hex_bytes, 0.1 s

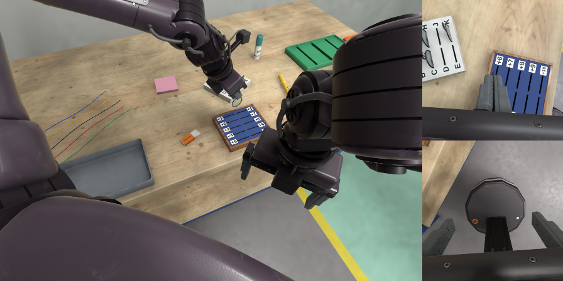R 119 363 151, 0 100 0, 89 0 -46, 110. L 74 427 461, 42 87 27, 53 1 -85, 1. Camera 528, 0 82 57, 100 0 0

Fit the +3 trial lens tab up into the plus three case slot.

8008008008008008000007A789E7E47B27FE882FFF
